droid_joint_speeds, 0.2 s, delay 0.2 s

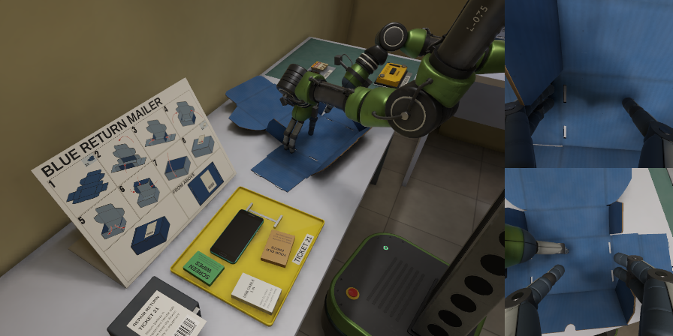R joints -27 -12 109 27 -63 102, 439 -24 119, 41 -5 -91, 1 -100 6, 72, tips 0 -45 146, 12 44 147, -12 44 147. L joints -8 5 77 40 -78 91, 480 92 19, 0 1 -100, 0 -100 -1, 100, tips 0 59 146, 12 -58 146, -12 -59 147. Torso joints 707. Base. Camera 13 850 667, 50 -56 -66, -74 -67 1

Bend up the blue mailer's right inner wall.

[0.00, 0.09, -0.53, 0.19, 0.38, -0.29, 0.43, 0.000, 0.000, 0.000, 0.000, 0.000, 0.000, 0.000, 0.000, 0.000, 0.00, 0.00, 0.00, 0.00, 0.00, 0.00, 0.22, 0.000, 0.000, 0.000, 0.000, 0.000, 0.000, 0.000, 0.000, 0.000, 0.000, 0.000, 0.000, 0.00]
